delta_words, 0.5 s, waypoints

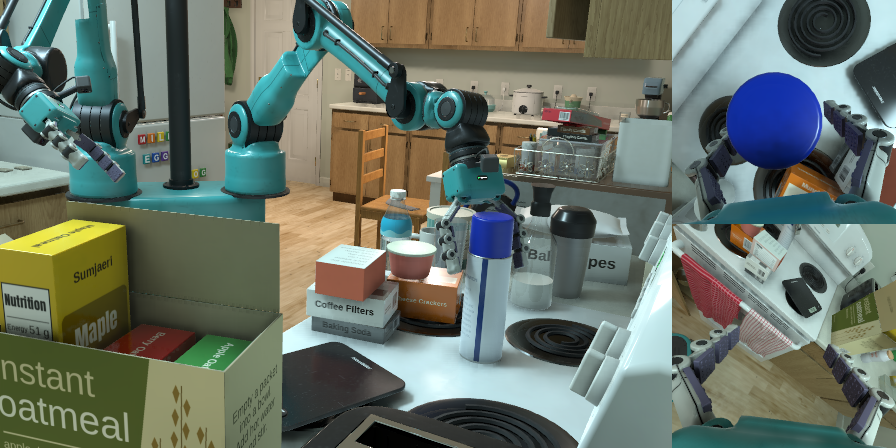R -379 207 1084, 72 60 -34, -15 -34 -93, 116. L 245 316 975, 16 89 -43, -94 0 -35, 107. Camera 464, 1 25 97, 100 -3 0

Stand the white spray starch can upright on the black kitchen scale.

R right 0 tipaway 0 L right 1 down 7 near 3 tipaway 0 close 40
